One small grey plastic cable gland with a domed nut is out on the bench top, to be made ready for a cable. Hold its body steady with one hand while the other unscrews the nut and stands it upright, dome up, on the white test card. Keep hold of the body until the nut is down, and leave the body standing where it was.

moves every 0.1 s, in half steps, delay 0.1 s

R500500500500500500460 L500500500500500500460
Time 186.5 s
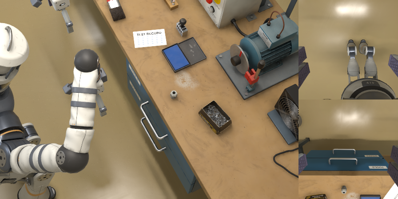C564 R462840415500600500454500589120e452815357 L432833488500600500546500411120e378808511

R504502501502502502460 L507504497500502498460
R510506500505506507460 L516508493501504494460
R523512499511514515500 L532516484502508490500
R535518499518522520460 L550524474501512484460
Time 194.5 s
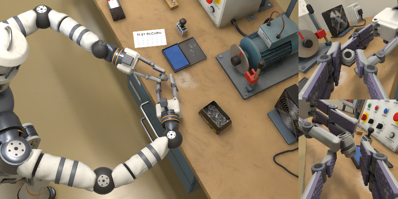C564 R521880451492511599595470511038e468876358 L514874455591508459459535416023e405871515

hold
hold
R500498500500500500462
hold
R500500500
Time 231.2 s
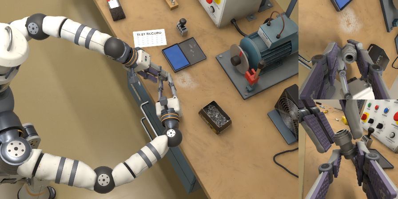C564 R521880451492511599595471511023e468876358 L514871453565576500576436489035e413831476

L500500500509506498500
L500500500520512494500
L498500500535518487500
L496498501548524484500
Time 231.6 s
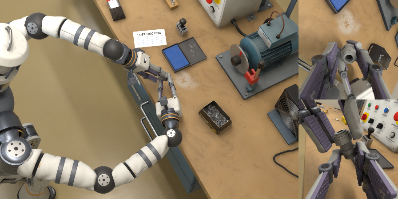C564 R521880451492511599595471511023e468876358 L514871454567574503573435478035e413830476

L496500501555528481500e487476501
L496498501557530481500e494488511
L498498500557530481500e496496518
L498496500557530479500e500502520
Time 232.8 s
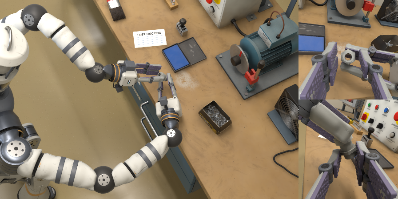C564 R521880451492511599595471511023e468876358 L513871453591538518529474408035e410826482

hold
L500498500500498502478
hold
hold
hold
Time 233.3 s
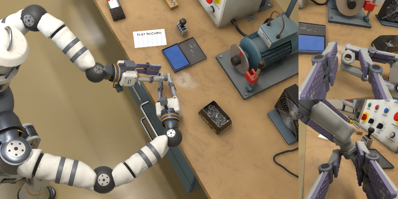C564 R521880451492511599595471511023e468876358 L513870453590539519530474408035e410826482

hold
hold
L498500500498498500500
L498500500490490500500
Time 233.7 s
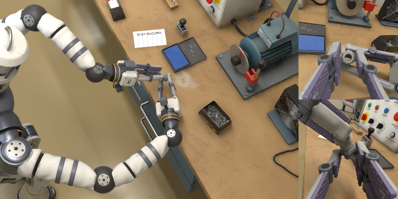C564 R521880451492511599595471511023e468876358 L513870453590539519530474408022e410826482

L500500498484480501500
L500500498480474500500
L500500498480474500500e510518482
L500500500480476500500
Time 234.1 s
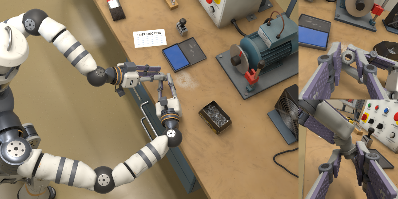C564 R521880451492511599595471511023e468876358 L513870453588541526541465416022e411827478

L500500500480476500500
L500498500478474499500
L500498498480474500500
L498496500487484501500
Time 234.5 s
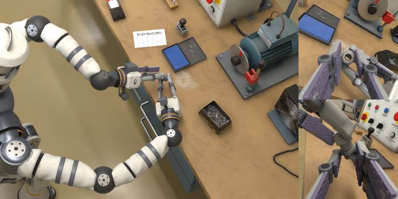C564 R521880451492511599595471511023e468876358 L513870453581546536557452434022e413831474

L496496499
hold
L498498500
hold
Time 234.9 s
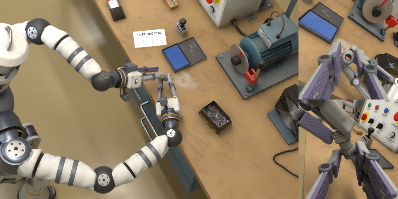C564 R521880451492511599595471511023e468876358 L512870453579548538560450438022e414831472

hold
L498494502
L493490503
L487486514501502504500
L486484530502506511500
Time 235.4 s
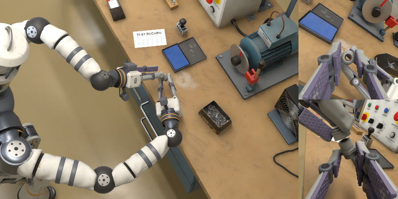C564 R521880451492511599595471511023e468876358 L511868453579548538560450438022e413830473

L486486556504514519500
L489490580507518526500
L492500598509522533500e483500582
L496508607511524537500e488516577
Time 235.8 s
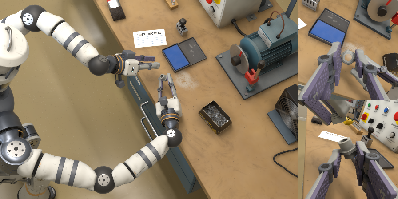C564 R521880451492511599595471511023e468876358 L508866464576556533560459431022e410826483

L496520614510526539500
R500500500 L497530610511526537500
L497542604511524535500
L496548597511522533500
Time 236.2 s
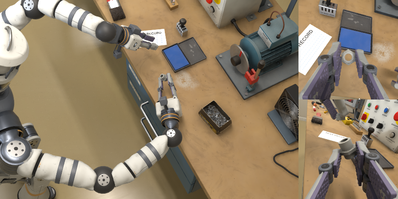C564 R521880451492511599595471511023e468876358 L507869486564573524554480419022e408830497

L496552587510520531500
L496554575509518526500
L497554553506512518500
L499548533506508509500
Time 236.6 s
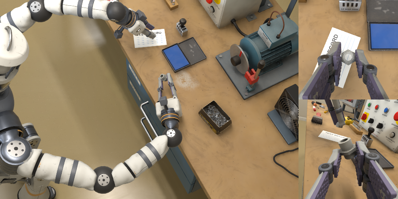C564 R521880451492511599595471511023e468876358 L506880505549585520544495410022e411839499

L501536515
L501522504
L500512500
L498504500500500502500
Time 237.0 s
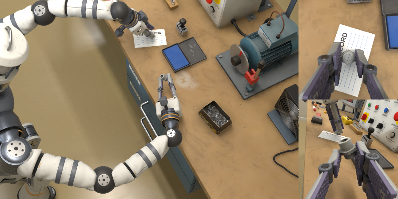C564 R521880451492511599595471511023e468876358 L506888509547586520541499409022e412843499

hold
hold
L500502500
L502506500
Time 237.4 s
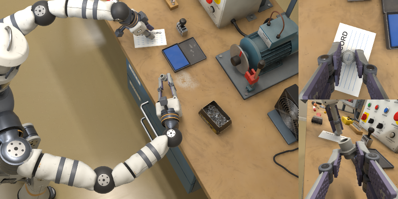C564 R521880451492511599595471511023e468876358 L506888509546587520541499409022e412843499

L502512500500502500500
L500514500
L500512500
L500508500500502500516
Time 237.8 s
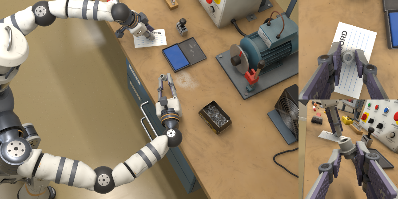C564 R521880451492511599595471511023e468876358 L506891509546587520540499409022e412844500

hold
L500502500
hold
hold
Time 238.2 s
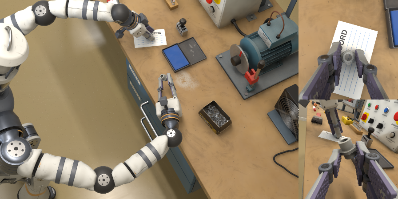C564 R521880451492511599595471511023e468876358 L506892509546587519540499408025e412845500

hold
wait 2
L498494500e502504502
L496484497e502498502
L495472493500502498500
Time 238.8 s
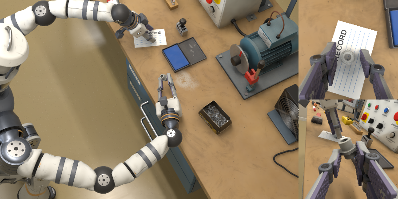C564 R521880451492511599595471511023e468877358 L506891509546587519540499408038e412845500

L495458485502506492500
L492458470505512487500
L493450456507520477500
L491452435511530468500e452460551
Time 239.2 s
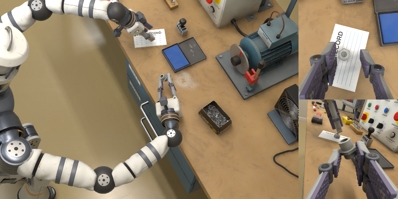C564 R521880451492511599595471511023e468876358 L505884506551584519536499407038e409840504

L492456421513536460500e450470551
L492460410511540455500
L491466408512542453500
L489474408512544453500e477506532
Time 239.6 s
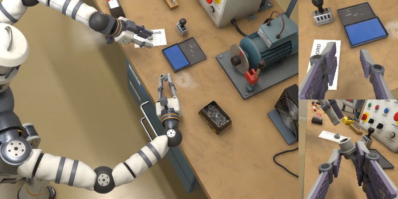C564 R521880451492511599595471511023e468876358 L504874491575565511513502401038e400833513

L489480408514544454500e489532532
L491486406513544456500e500552529
L496492413511540457497
L504498425510534463500
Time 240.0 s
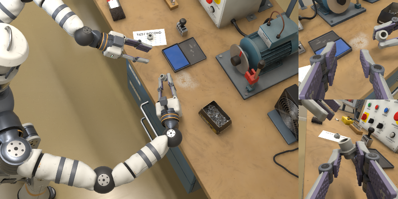C564 R521880451492511599595471511023e468876358 L501870471592537490484513402038e397837519

Re498500500 L513504437506526471500e523594507
L521510457504516480500e523598499
L527512479502508488500e518586494
L524512491e515556489
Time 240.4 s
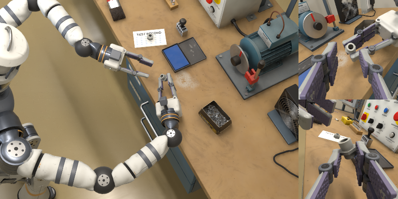C564 R521880451492511599595471511023e468876358 L503870458595519474470523407035e401854520

L517510495
hold
hold
hold
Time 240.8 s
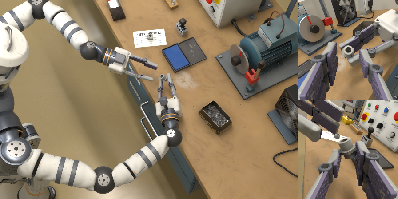C564 R521880451492511599595471511023e468877358 L507872456595517472469524408035e403861518

L504502499500500500497
L509502496
L516502493
L520504494502500500500
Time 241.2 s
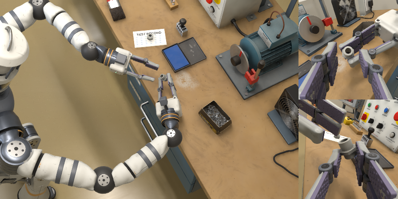C564 R521880451492511599595471511023e468877358 L508872456595517472469524408035e404861518

L522504492
L522504492
L517502495
L511502498
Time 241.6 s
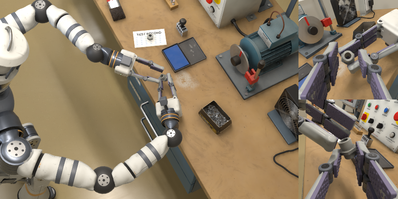C564 R521880451492511599595471511023e468877358 L513873454594517472468525408032e406861514

hold
hold
L500500500500500500468
hold
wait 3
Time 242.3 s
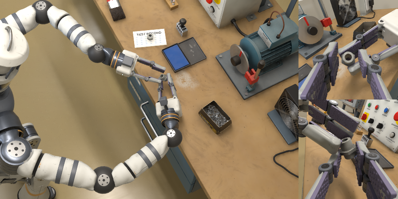C564 R521880451492511599595471511023e468877358 L514873454595517472469525408032e407861513

hold
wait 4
R500500500500500500515
hold
hold
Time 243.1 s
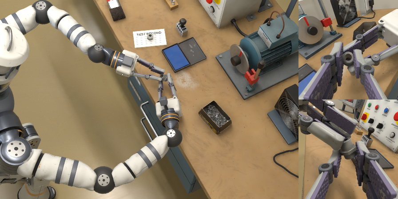C564 R521880451492511599595471511023e468877358 L514873454595517472469525408016e407861513

hold
L500500500
hold
R501500496
R500498490
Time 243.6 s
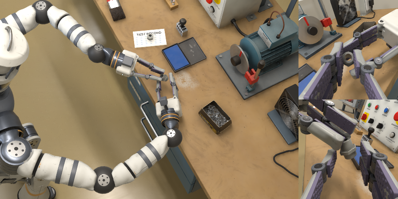C564 R521880451492511599595471511038e468877358 L514873454595517472469525408016e407861513

R501496476
R502492462
R504492462
Le500518500
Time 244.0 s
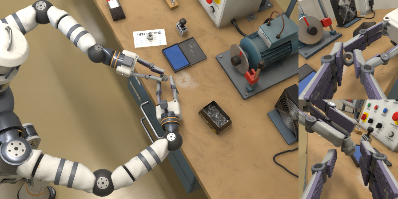C564 R521879447492511599595471511038e467876355 L514873454594517472468525408016e407861513

R501498494 Le498530502
R501492476 L502502498500498502500
R504480444 L505502497499496504500
R505470419 L508506491498492512500
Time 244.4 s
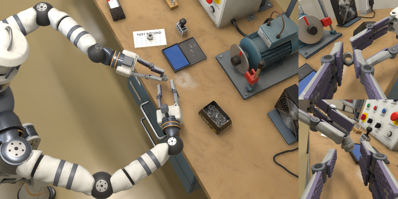C564 R522878442493511599595471511038e467876352 L514873454594518472469524408016e407864513

R506464411 L513510488494488519500
R506464415 L517514485493484525500
R505468427 L520514484492482527500
R503474446 L522514482493480531500
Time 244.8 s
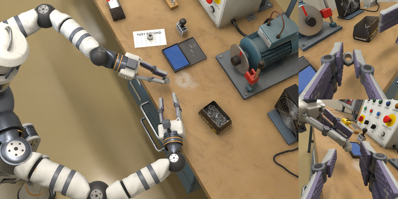C564 R523871425493511599595471510038e464872344 L517875452594528479474517405016e411860507

R504482464 L522516482493478531500
R502492482 L520516482491478531500
L520516482491480531500
L520516482492482529500
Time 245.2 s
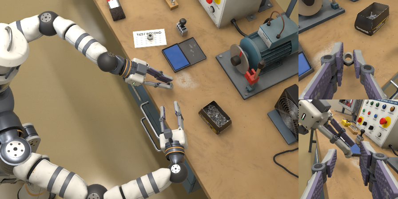C564 R523867417492511599595471511038e463870341 L521879448588547490485507401016e416854494

L518520483495482525500
R500500500 L513524488496486518500
L508526493498492512500
L504522499499496506500
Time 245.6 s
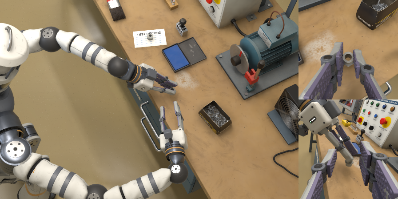C564 R523867417492511599595471511038e463870341 L525882445579561497495501400016e420853477

L502516500500498502500
L500510500
L500504500
hold
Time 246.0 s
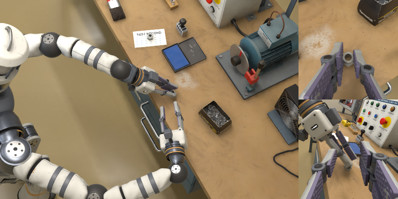C564 R523867417492511599595471511038e463870341 L525886445576564498498500400016e420854473

hold
L500502500
L500506500500502500500
L500510500
L500512500500504500500
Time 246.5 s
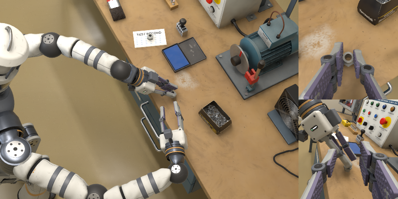C564 R523867417492511599595471511038e463870341 L525887445576564498498500400016e420855474

L500510500
L500508500500502500520
L500504500500502500500
hold
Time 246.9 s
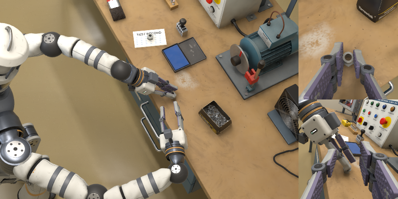C564 R523867417492511599595471511038e463870341 L525889445576564497496500400016e420856475

hold
hold
hold
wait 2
L496494501500500500504
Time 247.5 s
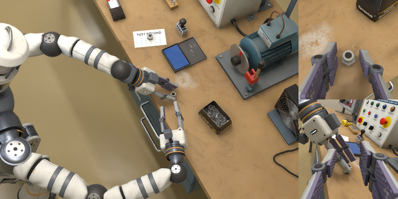C564 R523867417492511599595471511038e463870341 L525889445576564496495500400036e420856475

L489488502e498498520
L479474502e495490534
L467462501500500500514e495478542
L454444503e489462551
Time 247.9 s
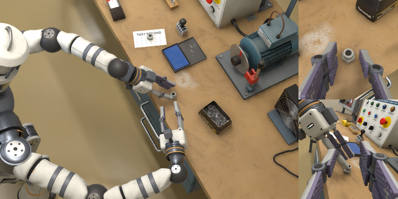C564 R523867417492511599595471511038e463870341 L522885445577564496495500400036e420855479

L448432503e487460550
L446432503e483456543
L453438502e483460533
L463452502e487468522
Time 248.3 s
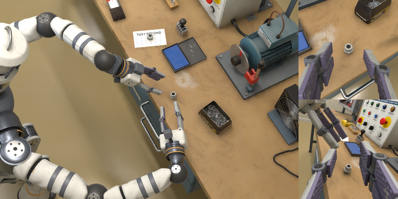C564 R523867417492511599595471511038e463870342 L512872446577564497495500400050e417847489

L475468501e491480512
L488484499e494492507
hold
hold
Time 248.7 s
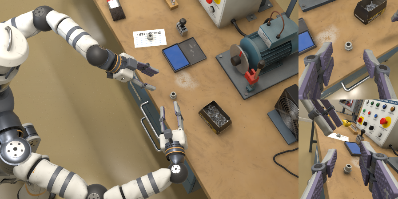C564 R523867417492511599595471511038e463870341 L507866446577564496495500400050e414842493

hold
hold
hold
hold
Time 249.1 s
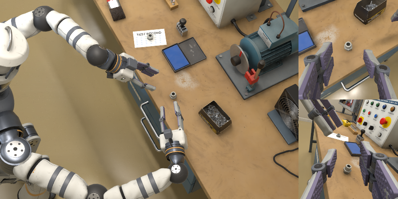C564 R523867417492511599595471511038e463870341 L507866446577564496495500400050e414842493

hold
hold
hold
hold
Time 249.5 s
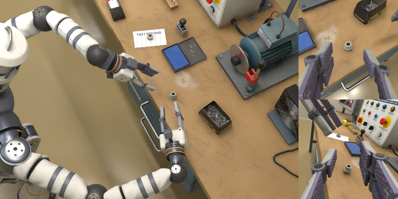C564 R523867417492511599595471511038e463870341 L507866446577564496495500400050e414843493

done
